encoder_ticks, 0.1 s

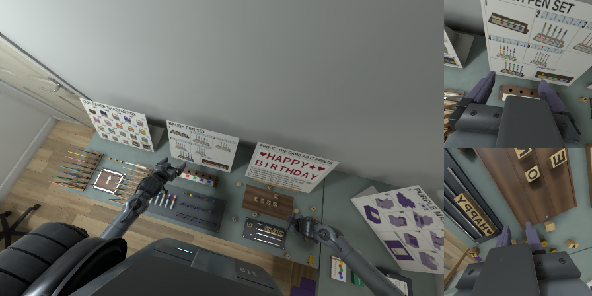R joints -8 62 -52 96 -31 -32 17, 183 -393 66, 0 1 -100, 95 -31 0, 33. L joints -46 22 -1 124 1 -35 21, 312 300 229, 67 0 -74, 0 -100 0, 94. Torso joints 781. Base. Camera 210 14 1005, 30 8 -95, 26 -97 0
1955,2759,1462,3135,1699,1687,2238,33,1528,2295,2033,3453,2055,1645,2290,94,781,0,0,2048

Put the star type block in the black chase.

1987,2762,1506,3048,1644,1763,2294,33,1528,2295,2033,3453,2056,1644,2290,94,781,0,0,2048
